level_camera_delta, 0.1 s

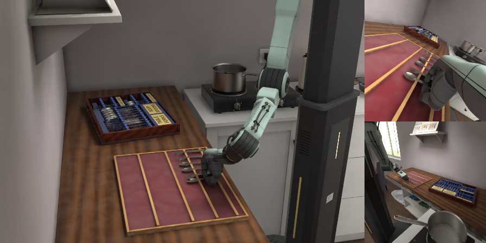R 86 803 1377, -23 97 8, -27 -15 95, 0, tips 22 43 128, 24 69 130, 8 52 82, -13 49 73. Base. Camera 813, 0 39 92, 100 0 0

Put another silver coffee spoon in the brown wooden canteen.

R500499500t500500500i500500499m500500499r500500500 B500500500
